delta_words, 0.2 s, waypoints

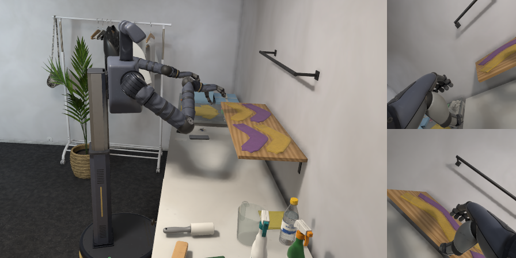R 177 520 1950, 54 82 17, 79 -57 24, 70, tips 15 4 125, 21 89 126, 4 89 126, -13 90 122, -28 91 109. L 34 519 2273, 54 82 16, -79 57 -23, 69, tips 15 -4 124, 21 -89 125, 4 -89 125, -13 -89 121, -27 -90 109. Base. Camera 1042, 2 35 94, 100 -6 0

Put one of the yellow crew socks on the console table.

R right 5 down 2 near 3 tipaway 0 open 1t500500500i500500500m500499500r500500500l500500500 L right 5 down 1 near 3 tipaway 0 open 1t500500500i500501500m500501500r500501500l500499499 B506500459
